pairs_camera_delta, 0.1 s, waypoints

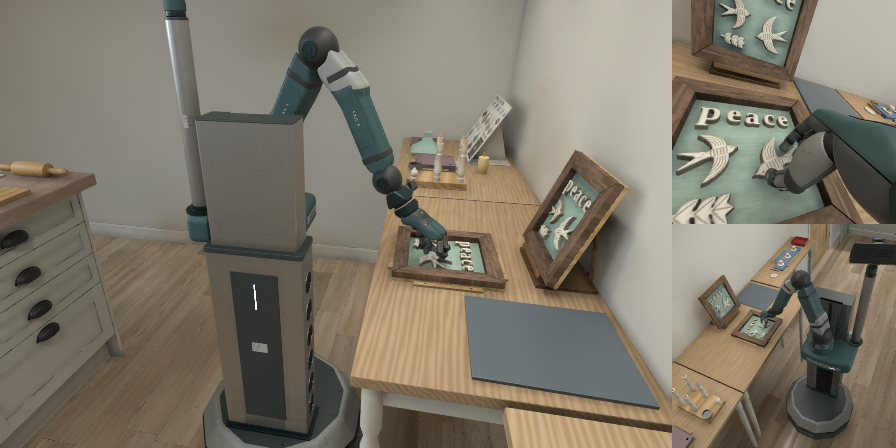R 258 79 1111, 20 79 58, 68 32 -66, 18, tips 16 24 123, 16 71 125, 6 43 73. Base. Camera 1432, 1 -91 -42

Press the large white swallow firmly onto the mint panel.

position x=+10 y=+2 z=-16 rotation rx=-0.2 ry=-0.4 rz=-0.3 grip=+8 thumb thumb_x=+0 thumb_y=-7 thumb_z=+0 index index_x=+0 index_y=+5 index_z=+0 middle middle_x=+0 middle_y=+0 middle_z=+2 | base forward=-1 left=+0 turn_left=+0.0
